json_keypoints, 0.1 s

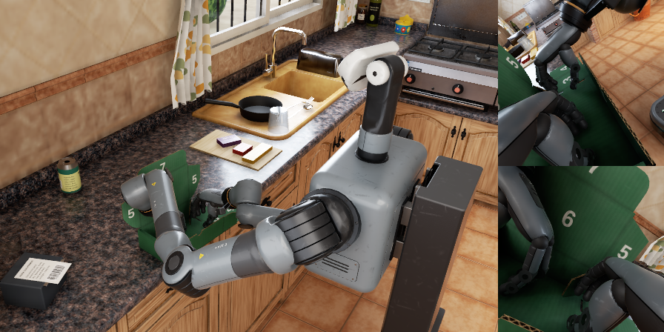R 564 -113 930, 33 8 -94, 92 -25 30, 31, tips 16 22 124, 26 69 124, 6 71 125, -15 71 121. L 574 16 921, -11 12 -99, 4 99 11, 31, tips 17 -23 124, 26 -70 125, 6 -70 124, -15 -71 121. Base. Camera -200 928 1866, 43 -75 -50, -85 -52 4
{"right": {"points": [525.3, -122.6, 1043.3, 540.8, -107.2, 922.6, 587.7, -119.7, 937.8], "thumb": [16.4, 22.5, 123.9], "index": [25.5, 68.8, 124.4], "middle": [5.6, 71.0, 124.8], "ring": [-14.7, 70.9, 121.3]}, "left": {"points": [587.3, 2.0, 1039.7, 574.9, 41.5, 924.3, 572.7, -9.0, 918.4], "thumb": [16.9, -23.0, 123.6], "index": [25.7, -70.4, 124.9], "middle": [5.6, -70.4, 123.7], "ring": [-14.7, -71.0, 121.0]}, "base": [0.0, 0.0, 0.000]}

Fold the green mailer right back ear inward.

{"right": {"points": [543.0, -99.8, 1048.6, 561.8, -93.1, 927.5, 608.0, -106.6, 944.7], "thumb": [16.5, 22.5, 123.9], "index": [25.8, 69.5, 124.2], "middle": [5.6, 71.1, 124.9], "ring": [-15.0, 70.8, 121.3]}, "left": {"points": [589.7, 0.3, 1024.9, 574.7, 48.1, 911.5, 571.7, -14.0, 903.0], "thumb": [17.1, -23.1, 123.6], "index": [25.8, -70.3, 125.0], "middle": [5.6, -93.5, 128.7], "ring": [-14.7, -72.4, 121.0]}}
